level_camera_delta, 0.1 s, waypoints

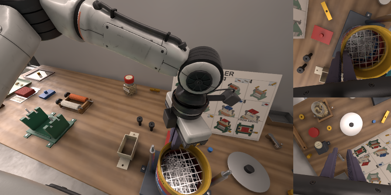R 469 212 148, 0 100 0, -63 0 78, 25. L 87 355 168, 0 100 0, 20 0 -98, 6. Base. Head 17 43. Camera 515, 0 68 73, 100 0 0

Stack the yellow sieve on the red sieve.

R500500500500501500500 L500502500500499500522 B500500500
